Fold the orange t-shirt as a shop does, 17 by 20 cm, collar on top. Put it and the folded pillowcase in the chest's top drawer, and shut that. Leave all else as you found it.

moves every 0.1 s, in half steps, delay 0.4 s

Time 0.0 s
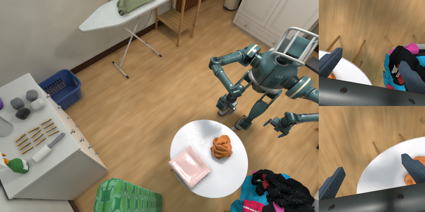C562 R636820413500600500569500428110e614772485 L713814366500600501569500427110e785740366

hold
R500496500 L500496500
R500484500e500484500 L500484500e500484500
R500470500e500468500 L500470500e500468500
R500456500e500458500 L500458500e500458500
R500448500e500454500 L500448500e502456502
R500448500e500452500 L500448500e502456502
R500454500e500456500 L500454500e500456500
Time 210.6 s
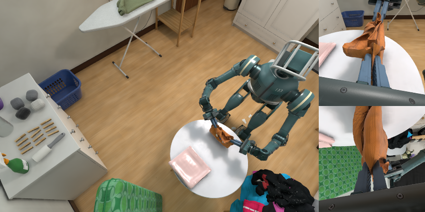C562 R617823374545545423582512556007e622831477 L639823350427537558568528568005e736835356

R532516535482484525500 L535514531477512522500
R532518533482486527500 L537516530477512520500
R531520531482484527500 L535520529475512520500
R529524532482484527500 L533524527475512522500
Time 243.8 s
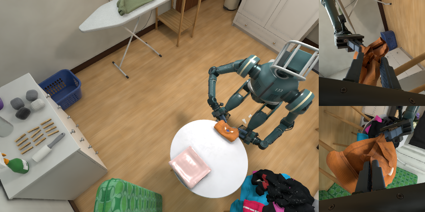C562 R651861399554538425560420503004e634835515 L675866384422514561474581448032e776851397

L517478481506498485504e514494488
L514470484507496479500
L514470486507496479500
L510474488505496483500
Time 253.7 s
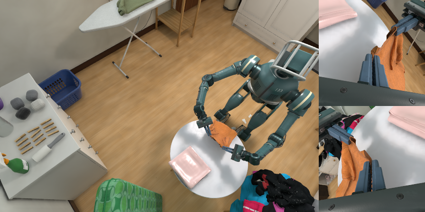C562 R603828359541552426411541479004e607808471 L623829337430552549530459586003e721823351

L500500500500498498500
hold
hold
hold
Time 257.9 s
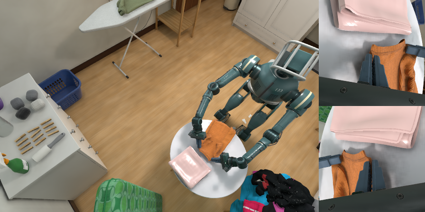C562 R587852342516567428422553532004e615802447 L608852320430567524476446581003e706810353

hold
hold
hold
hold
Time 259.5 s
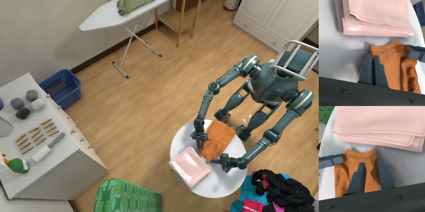C562 R589850339513567427420551533024e614799446 L608852318429567521476448582003e705809353

hold
R486498514500500500506
R473496531500498500513
R464488551499492508500
R465482560497482517504
R474476563493476521500
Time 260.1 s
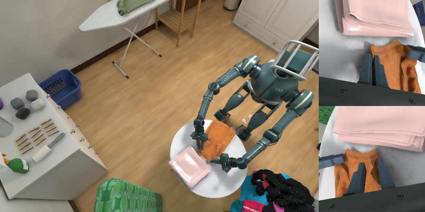C562 R589851339513567427420551533024e614799446 L607852318429567521476449582003e705809353

R485478555492474524500
R493480546492472526500
R501482540492472526500
R502482538490472526500
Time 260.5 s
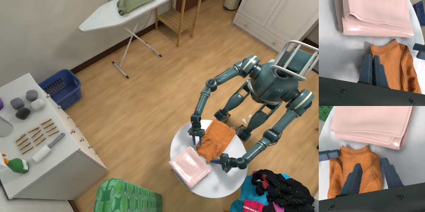C562 R584849347513567427417548529039e609799455 L607852318429567521476448582003e705809353

R502482538490472526503
R504482538490472524500
R504482538490472524500e491494544
R502482538490472526500
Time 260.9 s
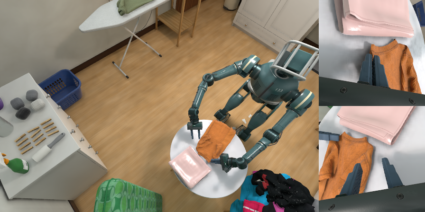C562 R581844359516566426405531507039e605799467 L607852318429567521476448582003e705809353

R504482536490474526503
R510490537488474526500
R515498540486476527500
R519500540484476527500
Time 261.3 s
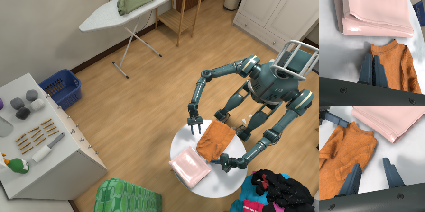C562 R582841366519563425402515488042e603799477 L607852318429567521476448582003e705809353

R521500539484476527503
R521500539486478527500
R519500540486478527500
R519500540484476527500
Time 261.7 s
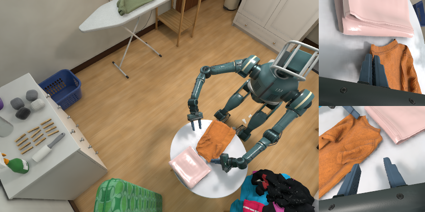C562 R584838375521560423406490467045e602799487 L608852318429567521476448582003e705810353

R521500539484476527503
R521500539486476527500
R521500539486476527500
R521500539484476527500
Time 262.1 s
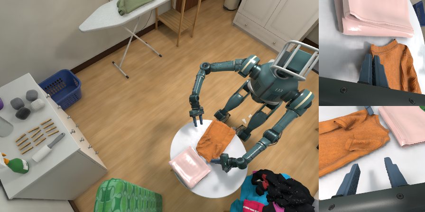C562 R587838383522557421415471456048e604801498 L608852318429567521476448582003e705810353

R521500539484478529503
R521500539484478529500
R521502539484476527500
R522508535484478527500
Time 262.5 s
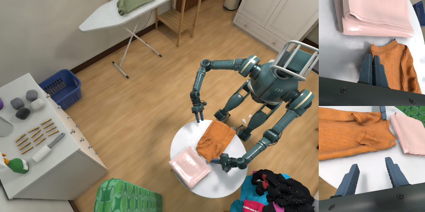C562 R592838392525552418434447446051e606803507 L608852318429567521476448582003e705810353

R525512530482482529500
R525516530482482529500
R525518530480482530503
R525518528480484530500
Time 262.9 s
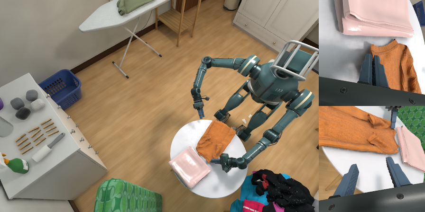C562 R596838401528547417456429445054e610803516 L608852318429567521476448582003e705810353

R527516528480484530500
R527516528480482530500
R527516528480482530500e518500525
R525518530480484530500
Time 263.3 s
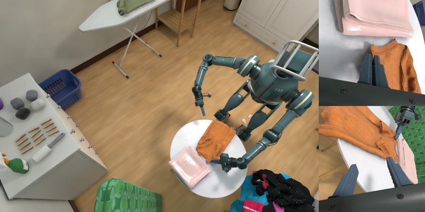C562 R601840406530543415476417450056e614804523 L608852318429567521476448582003e705810353

R525518530480484530503 L500500500
R527518530480482530500
R527516528481482531500
R526522524479484530500e531528517
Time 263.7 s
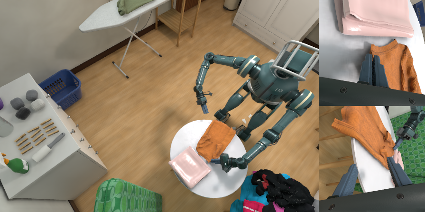C562 R607844413531537412504407463057e618805529 L608852318429567521476448582003e705809353

R526530520479486530503e539542514
R525538518479490530500e540546510
R525538514478490528500e539544506
R522532511482492523500e533538501
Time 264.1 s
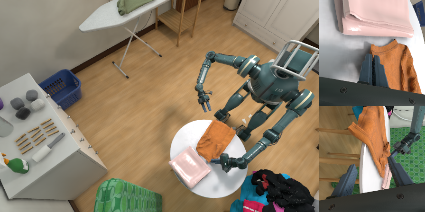C562 R612848420534531411528407478060e623806534 L608852318429567521476448582003e705809353

R513524506486494516500e524528498
R507512503491496510500e512514498
hold
hold
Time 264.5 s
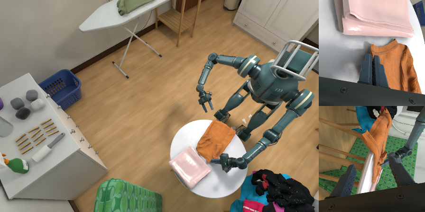C562 R618855424535524410549413496063e631815536 L608852318429567521476448582003e706809353

hold
R506498497505504505500
R511498494510506511496
R515496490515508516500
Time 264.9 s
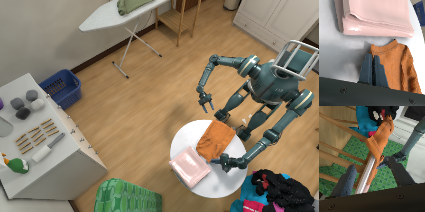C562 R620858425536521409556417503063e634819536 L608852318429567521476449582003e706809353

R518494487517510519497
R520492487518512523500
R520490487518512521500
R511492492510508513500e475464498
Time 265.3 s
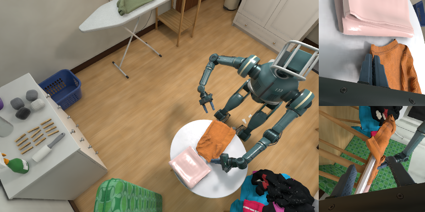C562 R621858424533525409559419499059e633816537 L608852318429567521476448582003e705809353

R504496497e507504505
Re528532508
R500500500500500500500e534540507
Re539546506
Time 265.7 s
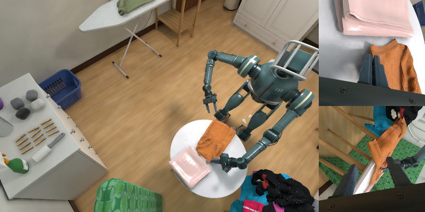C562 R625857421521542412570430484056e627805538 L608852318429567521476449582003e705809353

R500500500500500500497e543550503
R504500497505504505500e522524500
R511498494512508514500
R518492489515508518497e479482497
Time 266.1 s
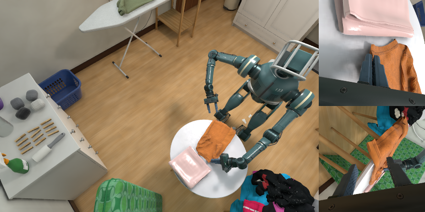C562 R626856421519543412571432482056e630809539 L608852318429567521476448582003e705809353

R520490489517510519500e507520493
R516492489518512521500e532552487
R512498488518514523500e541566477
R510504488520514523495e539570467
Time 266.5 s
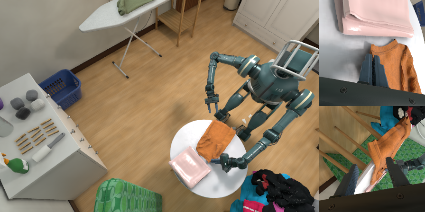C562 R627856420515548413573436477053e634813540 L608852318429567521476449582003e705809353

R510508488520514525500e536568458
R510510488520514525500
R510508486520514523500
R510508488520514523496
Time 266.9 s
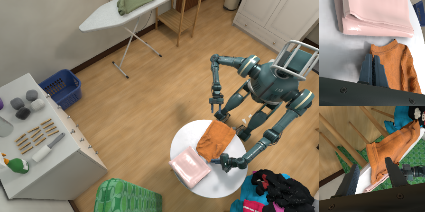C562 R631855418501560420580451464050e638821537 L608852318429567521476449582003e705809353

R510510488520514523500
R511510490520512523500
R510508488520512523500
R506512487517512519500
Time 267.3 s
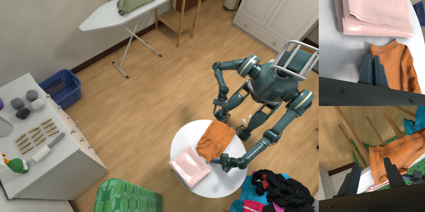C562 R633856415482569430582472451045e645835527 L608852318429567521476449582003e706809353

R494526479510508513500
R482538475
R480534475
R485524482
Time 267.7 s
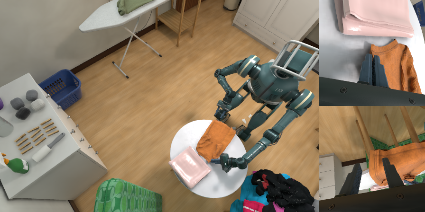C562 R636858412464574443580494441041e651844514 L608852318429567521476449582003e706809353

R492512491
hold
hold
hold
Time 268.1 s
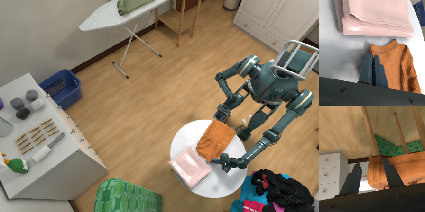C562 R633865407458574448578501438041e653847508 L608852318429567521476449582003e706809353

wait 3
R503502495500500500486
R509502490500500500472
R510502486
R508500489500500500473
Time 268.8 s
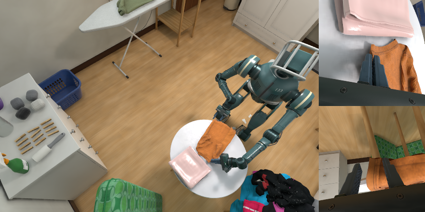C562 R632866406458574448578501438041e653847507 L608852318429567521476448582003e706809353

R507500491
R505500495
R504500497
hold
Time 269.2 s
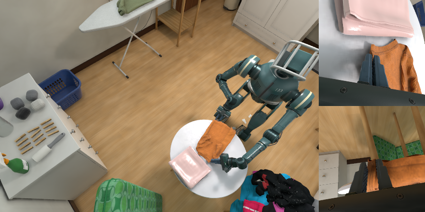C562 R634866404458574448578501438014e653848505 L608852318429567521476449582003e706809353

hold
hold
hold
hold
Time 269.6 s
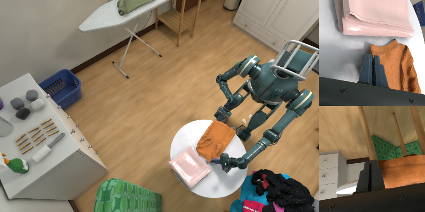C562 R635866403458574448578501438002e654849504 L608852318429567521476449582003e706809353

hold
Re482494501
Re450482502
Re425470498
R500500500e418462495
Re419458491
Re425456488
Re430456483
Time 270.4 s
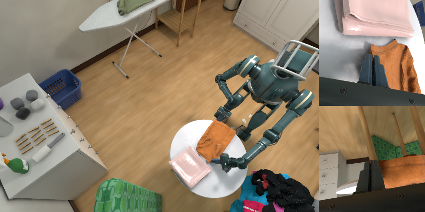C562 R635866403458574448578501438002e650847504 L608852318429567521476449582003e706809353

R500500498e436454480
R500500498500500498500e442452477
Re446452476
R502500500e449452474
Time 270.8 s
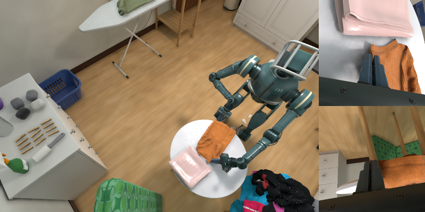C562 R635866403458574448578501438002e633839502 L608852318429567521476449582003e706809353

Re453450471
Re456448469
Re460448468
Re464448465
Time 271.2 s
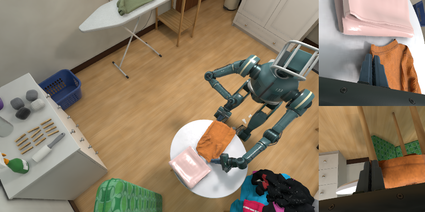C562 R635866403458574448578501438002e620829498 L608852318429567521476449582003e705809353

Re468446463
R502500498e469444460
Re475444456
R502500498500500498500e478442455
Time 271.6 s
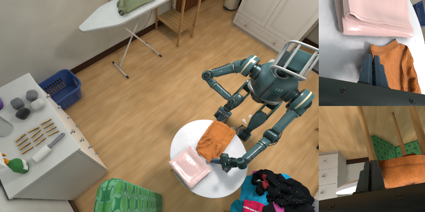C562 R635866403458574448578501438002e611818491 L608852318429567521476449582003e705809353

R502500500e482440454
Re488440449
R502500500e493440444
Re497438444
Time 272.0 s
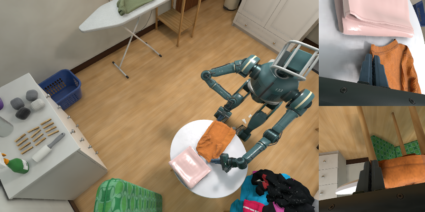C562 R635866403458574448578501438002e605806482 L608852318429567521476449582003e705809353

R502500500e503436441
R502496502504500499500e505452457
R505490505508502501500e504474475
R510480511512504500500e505482483
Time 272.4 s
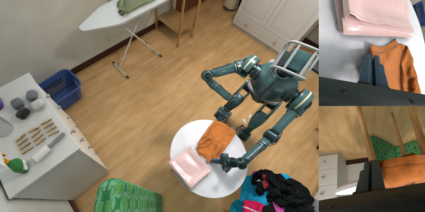C562 R635866403458574448578500438002e602794472 L607852318429567521476449582003e706809353

R512474512514506502500
R512472512516506501500
R510472513516506501500
R513470508516506501500
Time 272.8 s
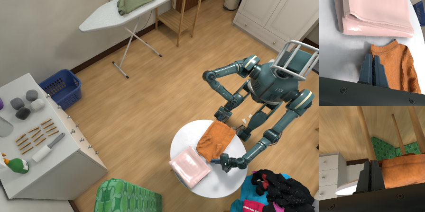C562 R635865404458576450578502437002e603784463 L608852318429567521476448582003e706810353

R514472502518508501500
R514472500518508501500
R514472498518508501500e515474467
R515476495518508501500
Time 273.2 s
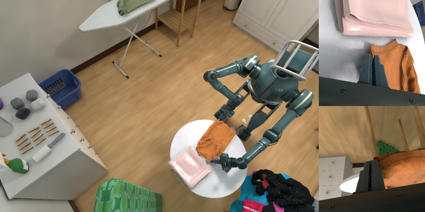C562 R638860407455580460575510435002e604780459 L608852318429567521476448582003e705809353

R517480491520508501500
R518486487520508501500
R519490483521508503500
R521496482521508503500
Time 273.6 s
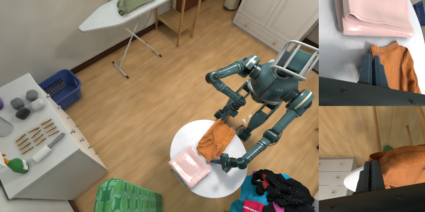C562 R641853407453584474571519433002e606775453 L607852318429567521476449582003e705809353

R521500482520508501500
R519510481516506499500
R515518481514504500500
R512518486510504500500
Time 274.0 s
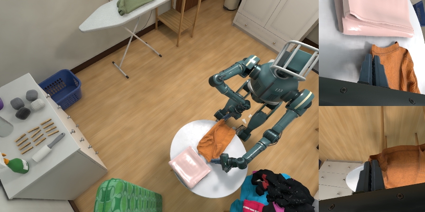C562 R645850404451587489567530432002e611773445 L608852318429567521476449582003e706810353

R509514490508504501500
R505508495
R502502498
hold
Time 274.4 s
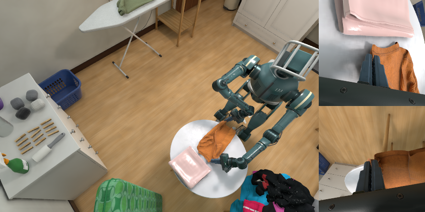C562 R649852400451587503564538434002e617776437 L608852318429567521476449582003e706810353

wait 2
R498502498498498502500
R498506498497498505500
R497510496495496507500
R497514496493496507500
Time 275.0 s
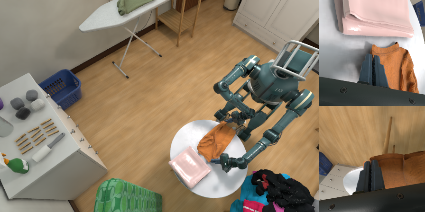C562 R650853399451587507563541434002e619778434 L608852318429567521476448582003e706810353

R497514494493496507500
R497514494493494507500
R497512496493496507500e507500493
R498508498495498505500e507496493
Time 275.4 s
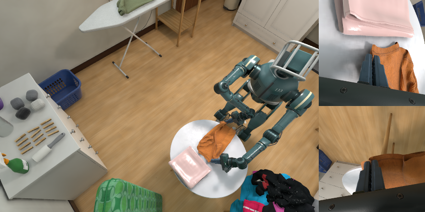C562 R650855398448585503563541434002e619778434 L608852318429567521476449582003e706810353

R498504498498498502500e505496495 L500500500
Re500500500
R500500500
hold
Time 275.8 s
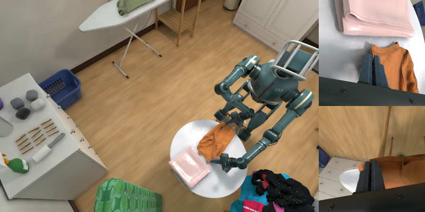C562 R649858397443582497563541434002e621779432 L608852318429567521476448582003e706809353

hold
hold
hold
hold
hold
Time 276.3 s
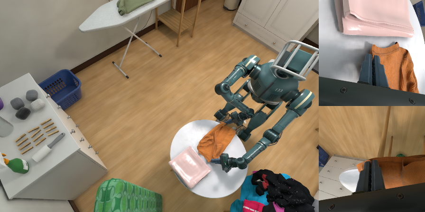C562 R649858397443582496563541434002e621779432 L608853318429567521476449582003e706809353

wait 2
R495494505497500496500
R489488510492500491500
R483480517488502486500
R479474522485502482500
R478470524485502480500
R478470524485500480500
R475478520480500479500
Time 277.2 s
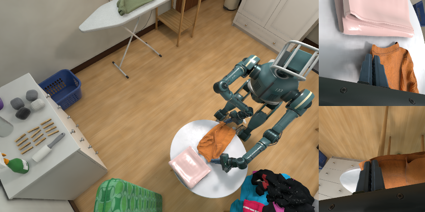C562 R648856399447584493565536433002e619777435 L608853318429567521476448582003e706809353

R477488520478500477500
R477492520476500478500
R477490520476500478500e471502610
R477492520476500476500e479504617
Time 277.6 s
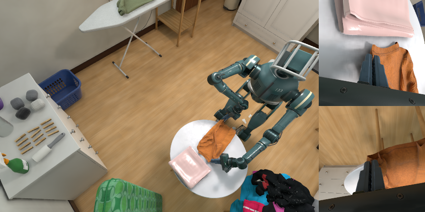C562 R643851403458589485568520429002e608773450 L608853318429567521476448582003e706809353

R477492518476500476500e487508620
R477490520476500478500e498506614
R480488515479500481500
R496480501495500497500
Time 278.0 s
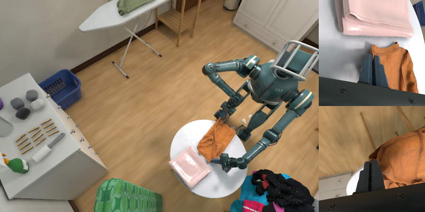C562 R638848408475591468569494428002e600773472 L608853318429567521476449582003e706810353

R512476486514500514500
R522476476524500522500
R522480476526502524500
R523492478526502524500
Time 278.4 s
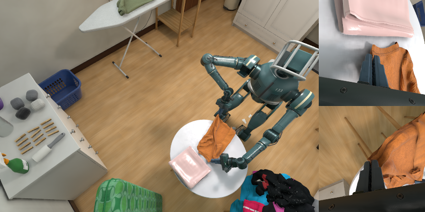C562 R633846412488588454566473430002e599774495 L608852318429567521476449582003e706809353

R525504478524500524500e531480379
R525510478524500524500
R525510478524500524500
R525516478524500520500
